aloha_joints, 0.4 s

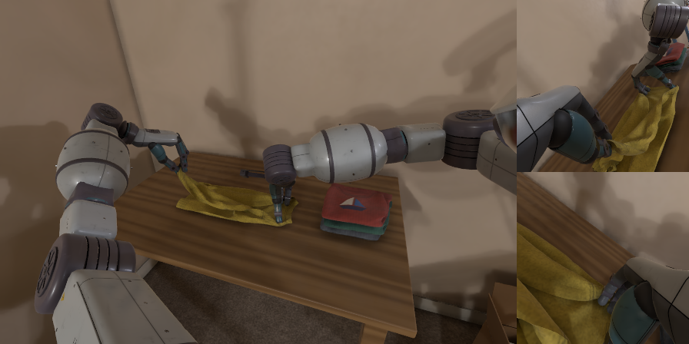R joints 124 25 -97 97 49 -92 107, 835 -20 19, 4 -1 -100, 85 -53 4, 82, tips 13 -17 150, 30 88 154, 6 82 154. L joints 108 30 -31 48 92 -91 -65, 959 283 162, 7 -26 -96, -25 93 -27, 0, tips 22 -50 154, 30 -68 156, 6 -63 155. Torso joints 260. Base. Camera 139 238 551, 85 -23 -48, -29 -96 -5
[1.880, 0.519, -0.543, 0.844, 1.613, -1.590, -1.130, 0.00, 0.022, -0.050, 0.154, 0.030, -0.068, 0.156, 0.006, -0.063, 0.155, 2.170, 0.430, -1.700, 1.687, 0.850, -1.614, 1.862, 0.69, 0.013, -0.017, 0.150, 0.030, 0.088, 0.154, 0.006, 0.082, 0.154, 0.260, 0.000, 0.000, 0.000]

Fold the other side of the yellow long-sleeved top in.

[1.893, 0.477, -0.559, 0.735, 1.580, -1.568, -1.214, 0.00, 0.023, -0.068, 0.148, 0.029, -0.055, 0.151, 0.006, -0.057, 0.152, 2.167, 0.429, -1.701, 1.684, 0.849, -1.610, 1.862, 0.70, 0.013, -0.017, 0.150, 0.030, 0.089, 0.155, 0.006, 0.083, 0.154, 0.260, 0.000, 0.000, 0.000]
